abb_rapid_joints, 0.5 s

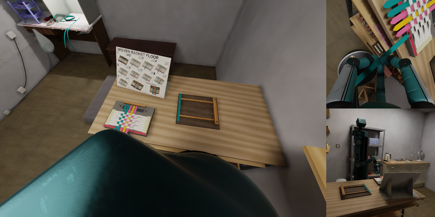R joints -116 -5 123 -3 -85 135, 8 323 55, 43 26 -87, 82 -51 25, 10, tips 0 -16 152, 7 4 148, -13 7 152. Torso joints 705. Base. Head 44 58. Camera 79 48 766, 38 37 -85, 70 -71 0
MoveAbsJ [-116.2,-4.6,123.5,-2.8,-84.9,134.7], vmax, fine, tool0;
g_MoveTo 9.5;
Set_thumb [0.0,-15.9,151.9];
Set_index [7.4,4.3,148.5];
Set_middle [-12.7,7.3,151.9];
Set_torso [705.4];
Set_base [0.0,0.0,0.0];
Set_head [44.4,58.2];

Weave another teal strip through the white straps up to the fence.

MoveAbsJ [-112.9,-5.0,121.9,-1.6,-82.1,132.4], vmax, fine, tool0;
g_MoveTo 0.0;
Set_thumb [0.0,-10.3,150.0];
Set_index [7.2,4.1,148.9];
Set_middle [-5.2,2.6,148.7];
Set_base [0.3,-0.1,0.0];
